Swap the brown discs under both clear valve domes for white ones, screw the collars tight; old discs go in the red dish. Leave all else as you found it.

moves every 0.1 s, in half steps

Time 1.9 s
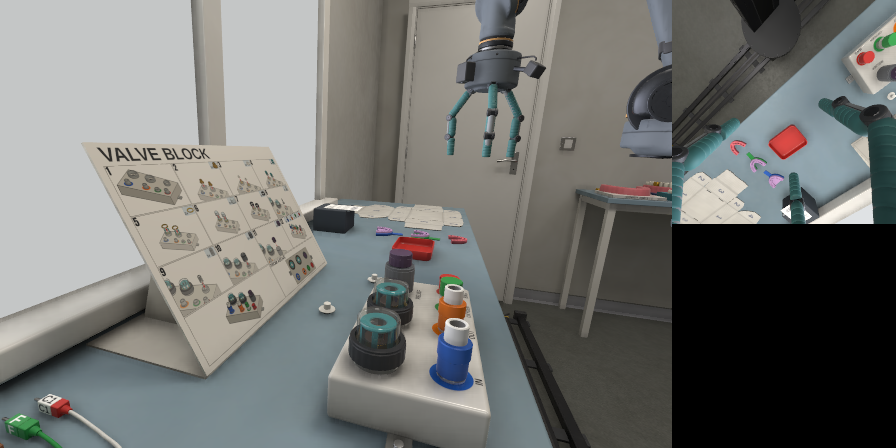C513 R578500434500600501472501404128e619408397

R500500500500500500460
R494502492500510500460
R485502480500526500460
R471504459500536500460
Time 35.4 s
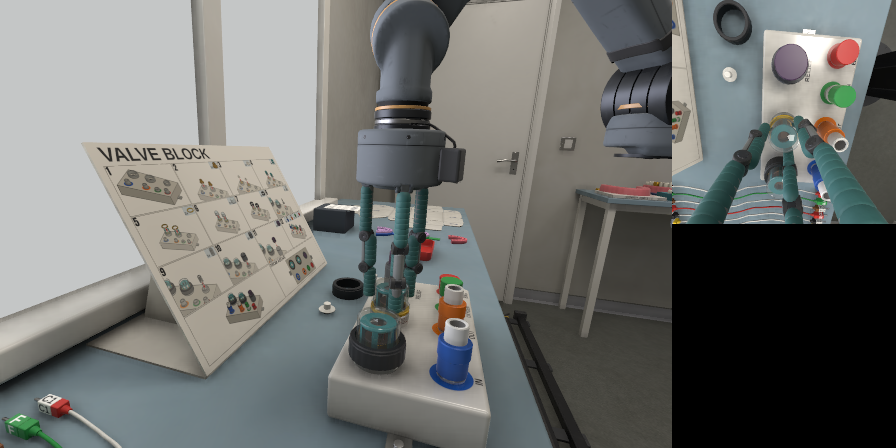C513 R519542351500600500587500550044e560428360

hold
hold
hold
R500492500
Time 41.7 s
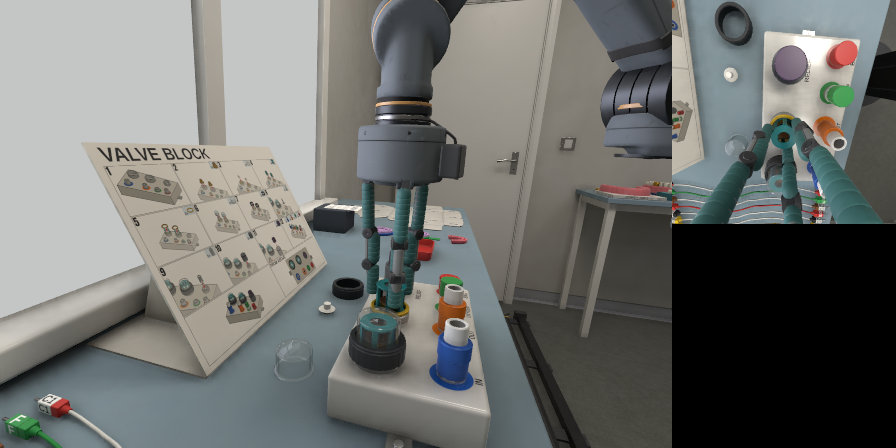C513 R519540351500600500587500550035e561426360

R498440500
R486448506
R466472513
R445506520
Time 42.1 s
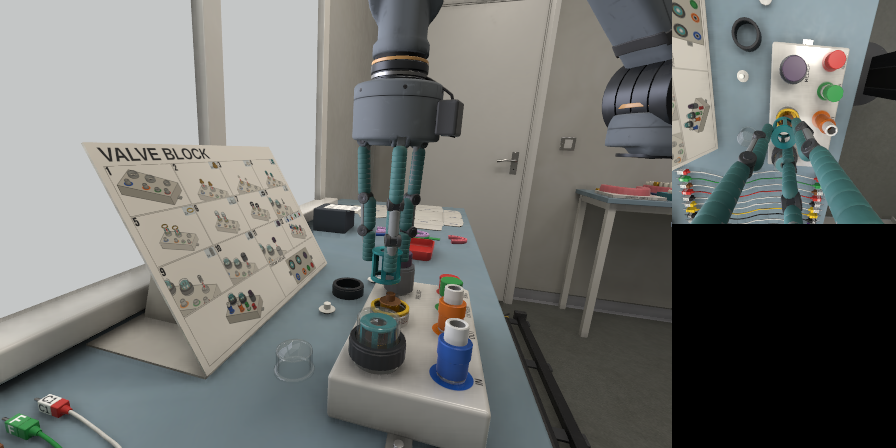C513 R516530353500600500587500550035e563424361

R429538524
R427558526
R433566524
R445566522
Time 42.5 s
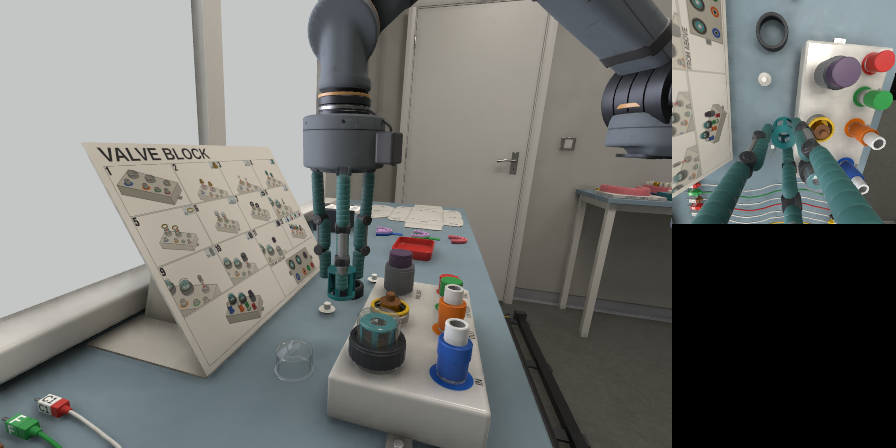C513 R501540358501600500587499550035e550436362

R459564517
R472558511
R484550506
R492540502
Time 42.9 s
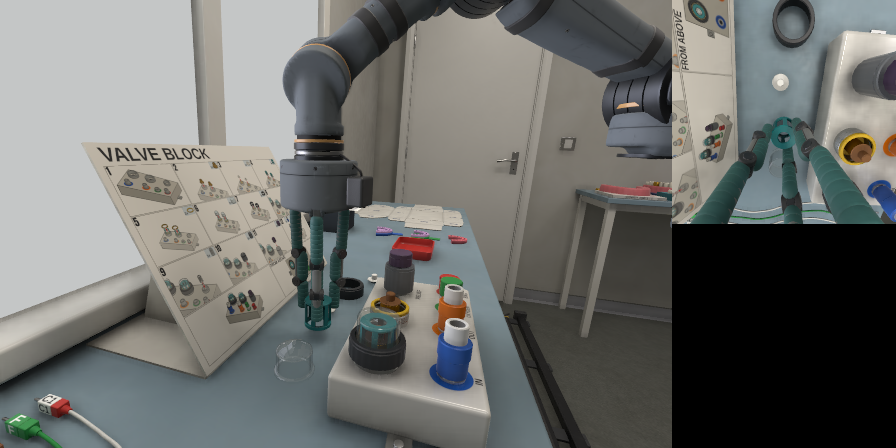C513 R495553361501600500587499550035e543447363

R498530500
R500518500
hold
hold
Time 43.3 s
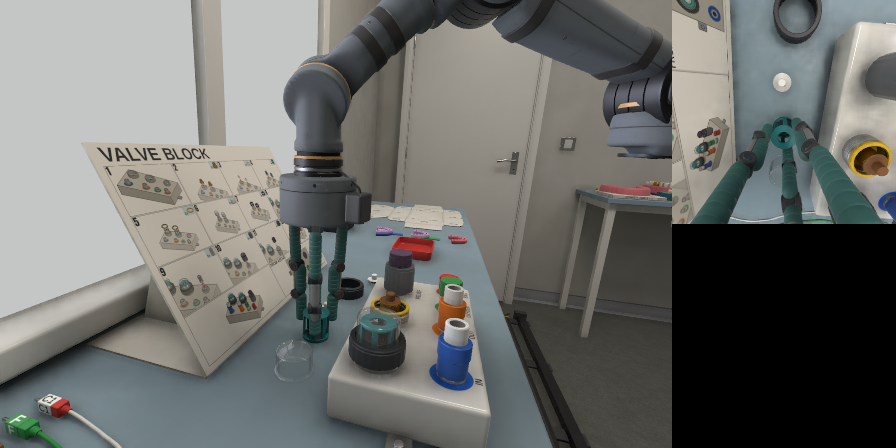C513 R494556361500600500587500550035e542449363

R500506500500500500515
hold
hold
hold
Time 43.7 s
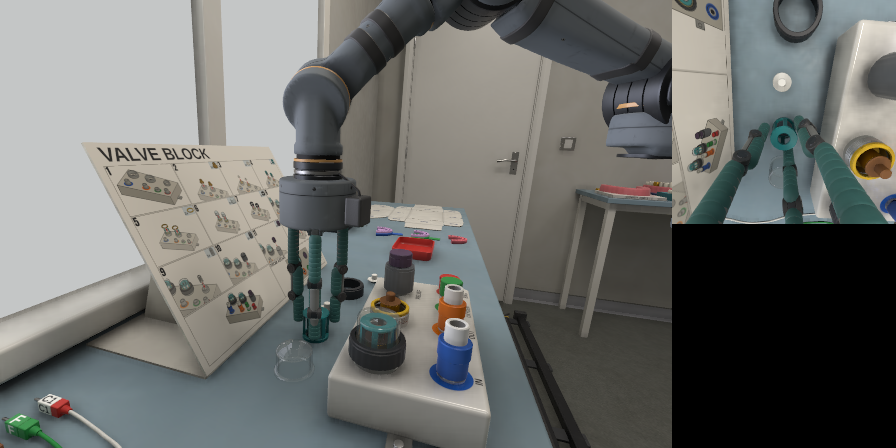C513 R494557361500600500587500550050e542449363

hold
hold
R500490500
R500474500
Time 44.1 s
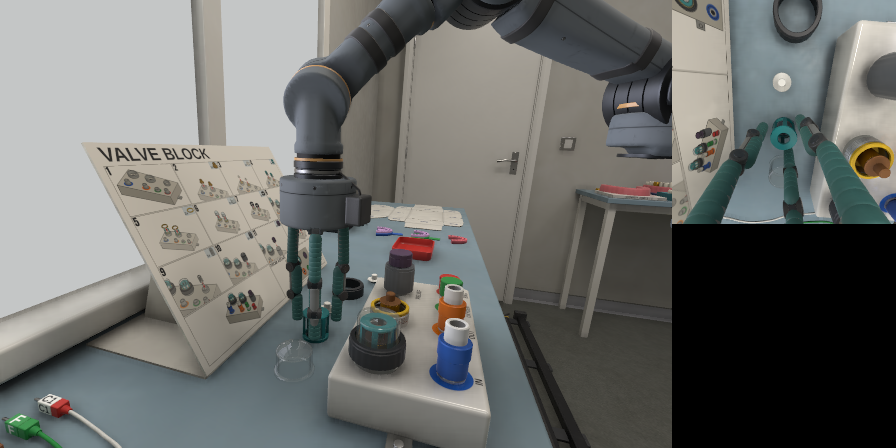C513 R494557361500600500587500550051e542449363

R504452498500500500468
R514432496
R532426489
R559428478
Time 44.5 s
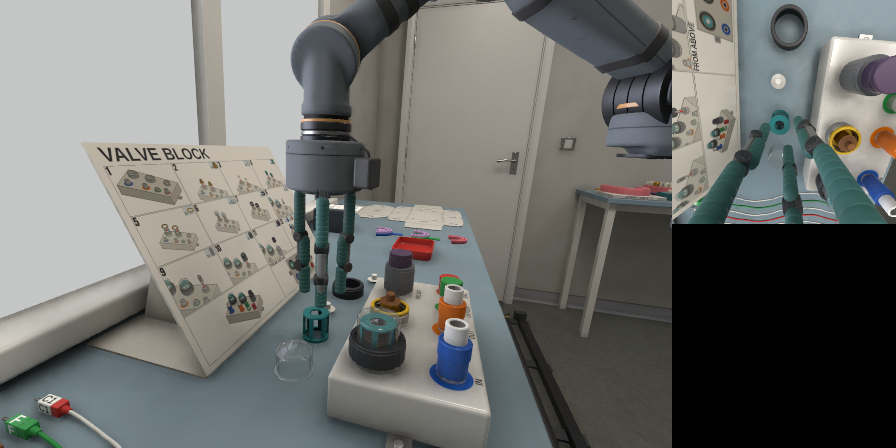C513 R498544360499600500587501550039e548439363

R577440470
R581456468
R573480474
R561506478
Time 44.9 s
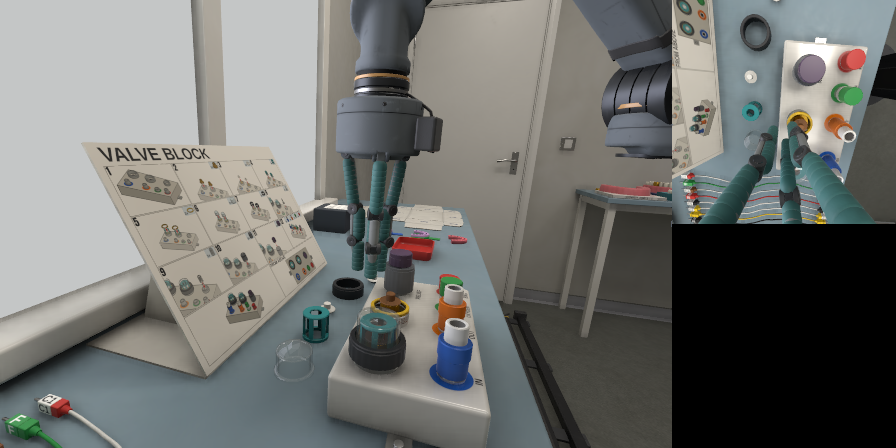C513 R513534353498600500587501550019e561426361

R540528485
R518540493
R504538498
R502530500
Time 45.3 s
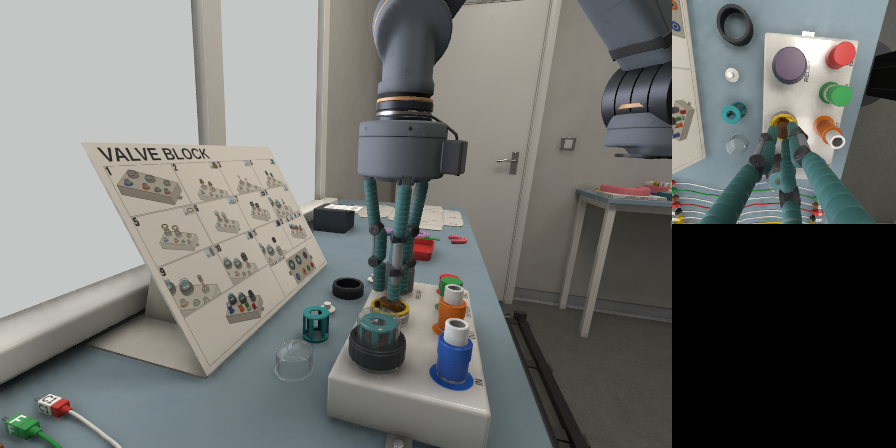C513 R519541351499600500587500550019e560427359

R502518500
R500508500
hold
hold
